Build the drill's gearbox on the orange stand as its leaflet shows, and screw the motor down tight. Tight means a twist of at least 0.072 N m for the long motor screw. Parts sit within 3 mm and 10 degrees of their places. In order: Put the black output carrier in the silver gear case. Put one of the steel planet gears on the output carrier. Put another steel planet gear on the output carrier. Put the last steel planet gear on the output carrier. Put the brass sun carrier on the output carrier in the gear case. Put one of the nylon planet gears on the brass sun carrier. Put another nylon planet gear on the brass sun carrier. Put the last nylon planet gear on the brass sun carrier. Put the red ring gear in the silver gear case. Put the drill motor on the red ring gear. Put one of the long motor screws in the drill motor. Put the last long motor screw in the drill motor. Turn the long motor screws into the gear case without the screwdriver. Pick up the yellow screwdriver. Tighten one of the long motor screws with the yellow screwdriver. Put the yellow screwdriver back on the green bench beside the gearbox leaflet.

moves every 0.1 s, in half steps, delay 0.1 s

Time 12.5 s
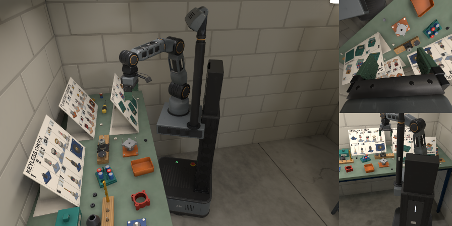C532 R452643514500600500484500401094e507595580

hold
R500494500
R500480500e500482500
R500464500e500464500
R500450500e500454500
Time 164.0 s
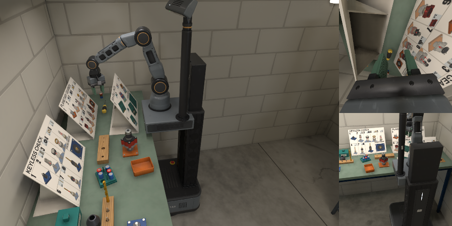C532 R386673576500600500421500439042e461583583

R475590600502528502500
R477590598500528500500
R477588596500528500500
R479584592500528500500
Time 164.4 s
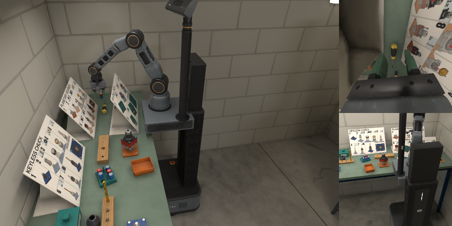C532 R380692598501600500409500458042e444591592

R480578586502526500500
R483564571502522502500
R486552555500516502500
R491538539500512502500
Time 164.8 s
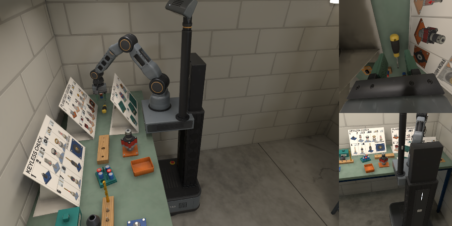C532 R376706614500600500403500475042e435599600

R494524525
R497512512502504500500
hold
R500502500500500500500
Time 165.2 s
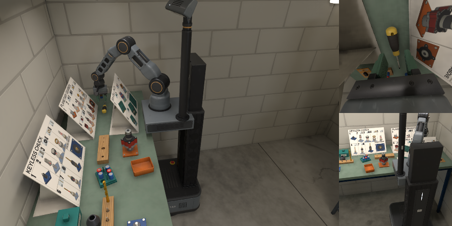C532 R375711619500600500402500479042e433601602

hold
hold
R504520496
R509540489
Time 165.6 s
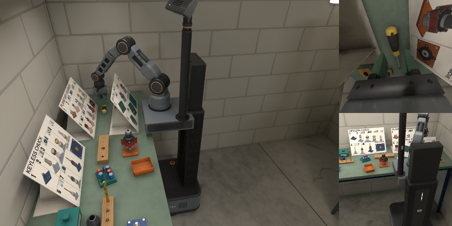C532 R375711619500600500402500479042e433601602

R509556487
R505558490
R504554494
R502548498
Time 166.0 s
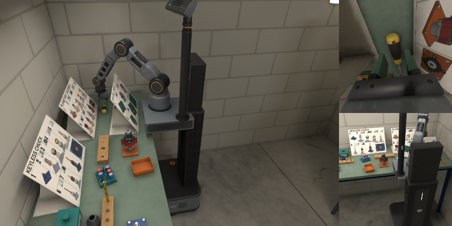C532 R376723617500600500402500479042e427607602

R500538500
R500532500
R500526500
R500522500
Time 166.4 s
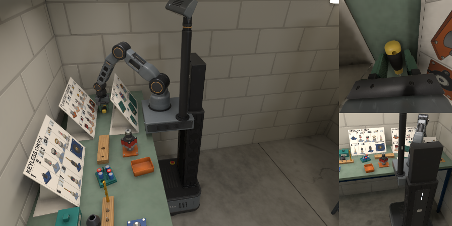C532 R376730616500600500402500479042e425611603

R500512500
hold
hold
R500498500500500500493
R500500500
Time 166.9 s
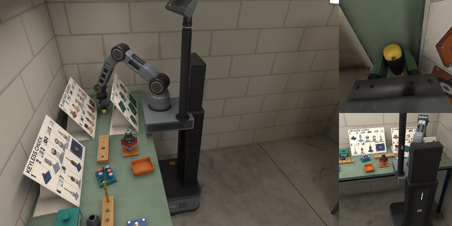C532 R376732616500600500402500479042e423613604

hold
hold
hold
R500500500500500500493
hold
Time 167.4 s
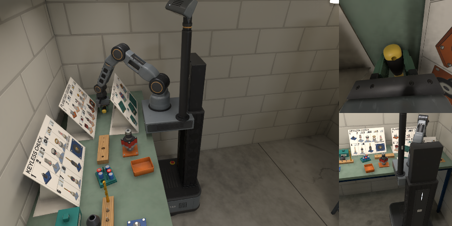C532 R376733616500600500402500479034e423613604

hold
hold
R500500500500500500493
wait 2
R500478500
R500454498
R503430486502496500500
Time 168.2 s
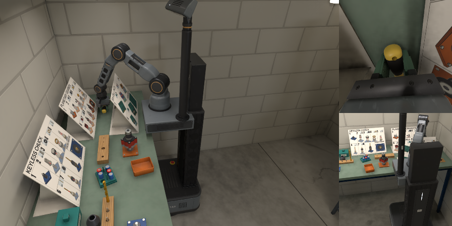C532 R376731616500600500402500479033e424612603

R506418470502492500500
R510410443502486500500
R514408423500480500500
R517416407498476500500
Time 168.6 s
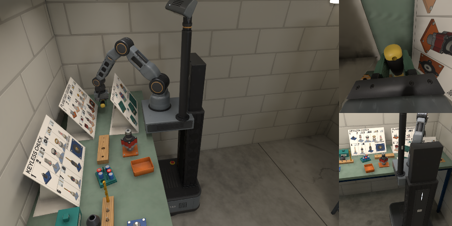C532 R378713608500600501404500472033e435598595

R520426394496472498500
R524440386492468495500
R527452380487466493500
R531460375485464491500
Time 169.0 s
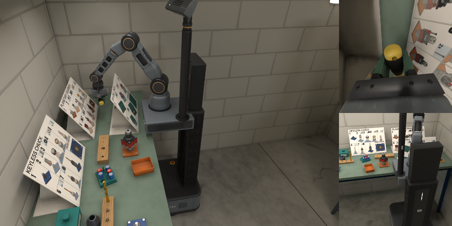C532 R382699589501600499411500455033e443591588

R531464373483464489500
R531466375485464487500
R533466375485462487500
R537466375487460487500
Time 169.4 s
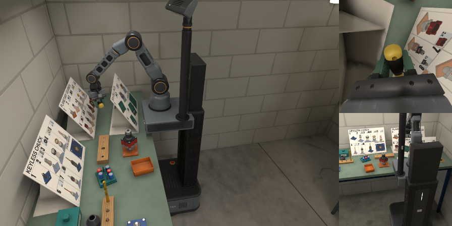C532 R388691564509599490425500434033e449588580

R539468375487456487500
R548474382489452487500
R562480387491448485500
R586492410493444484500
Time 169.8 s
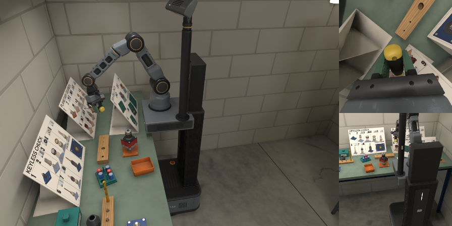C532 R397685539522597487448500414033e451588572

R606504436493442484500
R620518469495444482500
R624530495496448478500
R617542516498456474500
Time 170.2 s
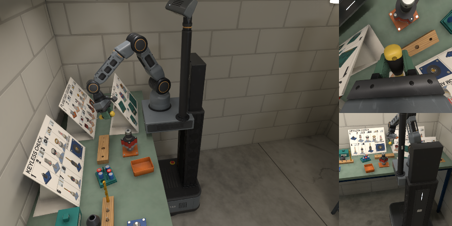C532 R421686525538592497491500400033e457587565

R604546527500462474500
R580542530502472476500
R562536526503478480500
R541528519503486486500
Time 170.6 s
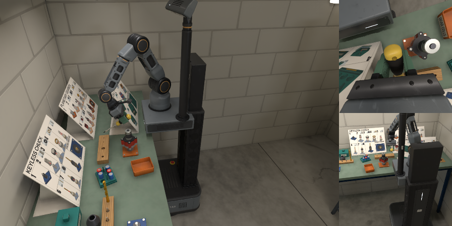C532 R441695530553584509516500401033e456589561

R527518512501492490500
R513510507
hold
hold
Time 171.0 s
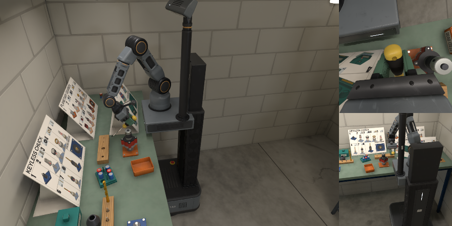C532 R446698532558581512521500402033e455590560

hold
R496512498
R492524499500498500500
R488530497
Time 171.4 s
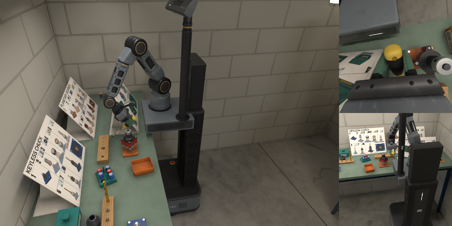C532 R445700532558581512521500402033e454590559

R486528495500500502500
R482522495
R475514494500500502500
R471498494499500508500
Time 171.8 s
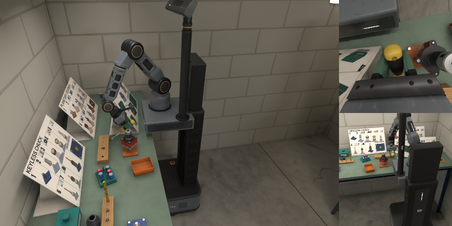C532 R441706531557581513522500402033e449595556

R471482494497500514500
R465470492496500522500
R463468493494500523500
R465470492496500522500
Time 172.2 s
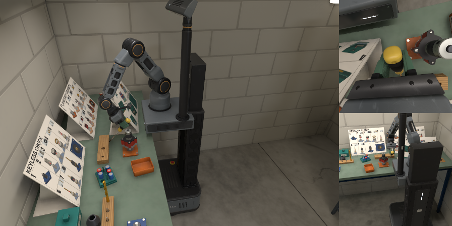C532 R436702530549586511521500402033e451592558

R465472492495500520492
R461476491495500520500
R457476491496500522500
R459478493496500522500
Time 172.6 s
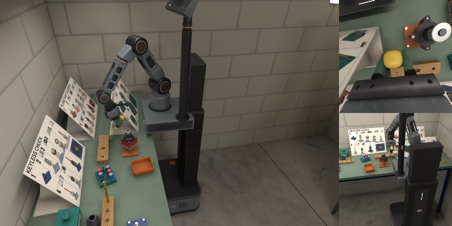C532 R428696528537593508521500402032e455589562

R459480491496500524500
R457482491494500525500
R455484489494500525500
R453486491496500524500
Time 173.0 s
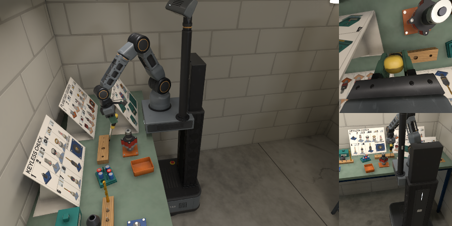C532 R419692526521598504521500402032e458587564

R453488491496500524500
R455490491496500522500
R457492491496500522500
R465496492495500520500
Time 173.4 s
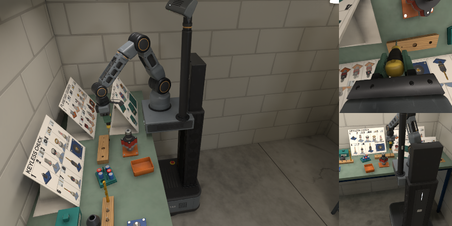C532 R410690524508600502521500402031e458587565

R475494494497500516500
R488482497
R498468500
R498460500
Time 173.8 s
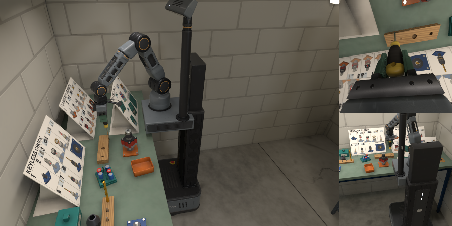C532 R406688523499600500521501402032e459586565

R496460500
R492470499
R492480499
R494490498
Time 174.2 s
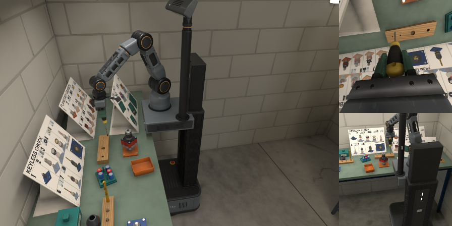C532 R405680523499600500521500402032e462585568

hold
hold
R500500500500500498500
hold
hold
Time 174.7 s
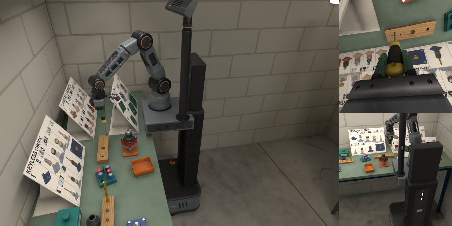C532 R405680523500600500521500402032e462585568

R506476498500496500500
R517452491498488500500
R540432473498472502500
R565430455498456504500
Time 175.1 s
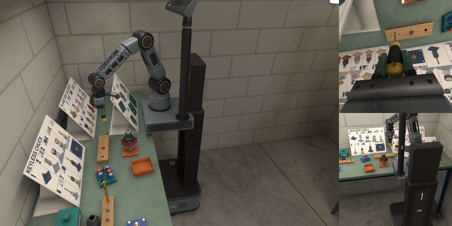C532 R407673521499600499527500404032e467583570

R584438440496440506500
R594452435495432508500
R597460433494426506500
R596462435496426504500
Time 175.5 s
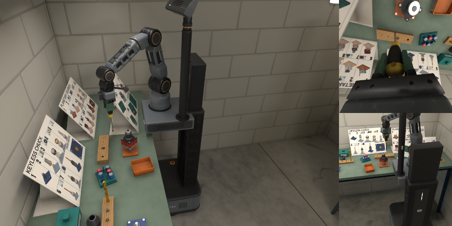C532 R422662511495600497560500420032e475581573

R584468444498436500500
R575474454500446498500
R556494472504460496500
R539512483508472495500
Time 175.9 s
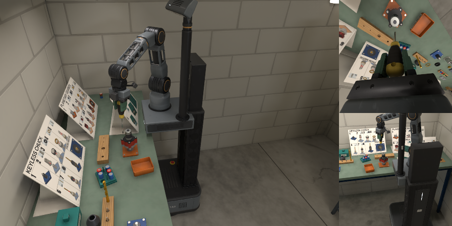C532 R441655498496600493591500459032e479580574

R520538493
R506554498502496498500
R500550502
R500536502
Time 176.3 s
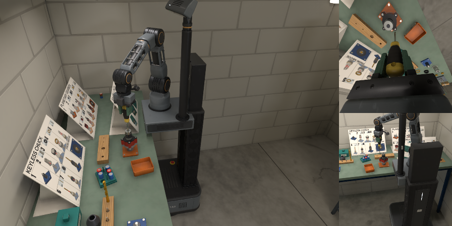C532 R445662497499600496594500467032e478581571

R500516500
R500506500
hold
hold
hold
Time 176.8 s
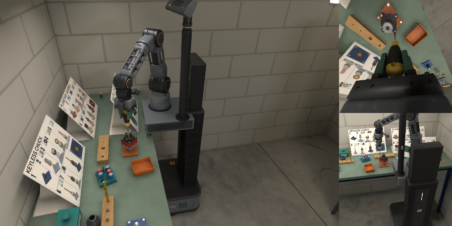C532 R445667497499600496594500467032e477581569

R500500500
R498504498
R498506498
R498506498
R500506500
R500506500
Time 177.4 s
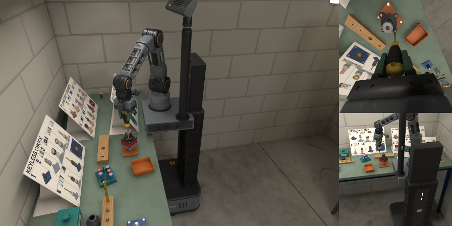C532 R445668497499600496594500467032e477581569

R500506500500508500500
R500506500500524500500
R500506502500534500500
R498506502500540500500
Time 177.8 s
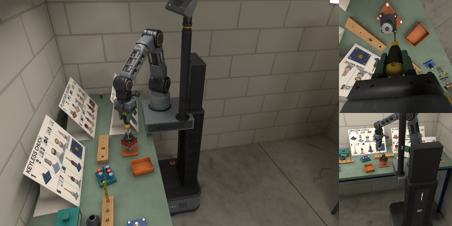C532 R445670497499600496590500457032e477582568

R498508502500540500500
R498508502502540502500
R500510502502540502500
R498508502502538502500
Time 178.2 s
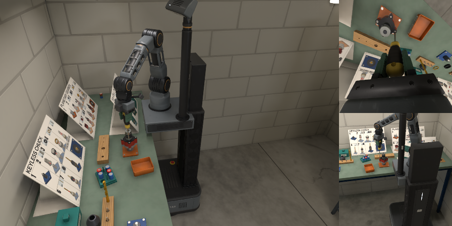C532 R445670497498600497577499436032e477582568

R498508502500538500500
R498506502500540500500
R500506502500540500500
R500506500502540500500
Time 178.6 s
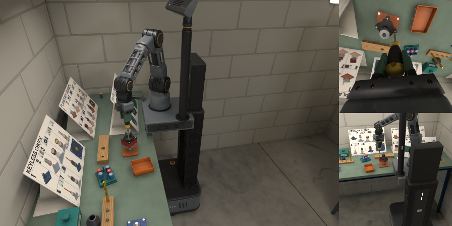C532 R445670497497600497556499417032e477582568

R500506500502540500500
R500506502500540500500
R500506502500538500500
R500504502500538500500
